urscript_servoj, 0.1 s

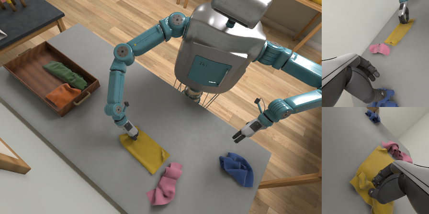R joints 70 47 -88 61 121 -48 -72, 544 -304 816, 0 0 -100, 41 91 -1, 0, tips 16 43 122, 21 57 124, 4 56 124. L joints 116 68 -116 128 72 -46 31, 438 224 1011, 0 1 -100, -81 58 1, 34, tips 15 -23 125, 21 -72 126, 4 -71 125. Torso joints 326. Base. Camera 854 -156 1792, -49 -4 -87, -29 95 12
servoj([1.2247, 0.8246, -1.5346, 1.0651, 2.1084, -0.8378, -1.2583]) # right
rq_move(255) # right
set_thumb([0.016, 0.043, 0.122]) # right
set_index([0.021, 0.057, 0.124]) # right
set_middle([0.004, 0.056, 0.124]) # right
servoj([2.0243, 1.1909, -2.0308, 2.2302, 1.2576, -0.8093, 0.5453]) # left
rq_move(165) # left
set_thumb([0.015, -0.023, 0.125]) # left
set_index([0.021, -0.072, 0.126]) # left
set_middle([0.004, -0.071, 0.125]) # left
set_torso([0.326])
set_base([0.000, 0.000, 0.0000])

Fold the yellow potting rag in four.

servoj([1.2467, 0.8403, -1.5395, 1.1045, 2.0901, -0.8413, -1.2178]) # right
set_thumb([0.016, 0.051, 0.119]) # right
set_index([0.021, 0.050, 0.121]) # right
set_middle([0.004, 0.054, 0.123]) # right
set_thumb([0.015, -0.022, 0.125]) # left
set_base([0.000, 0.000, -0.0001])
